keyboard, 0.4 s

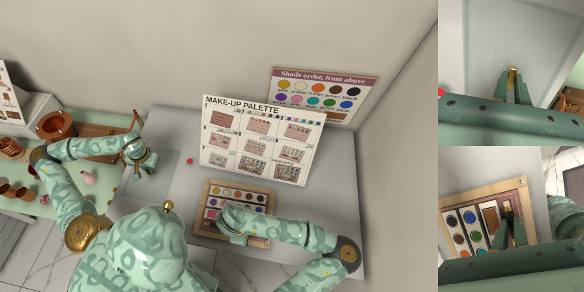R 52 902 201, 25 97 5, -20 11 -97, 12. L -322 906 439, 0 100 0, -98 0 18, 13. Base. Camera 935, -4 86 52, 100 5 0

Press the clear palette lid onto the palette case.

R> r3 z15 L> r1 x7
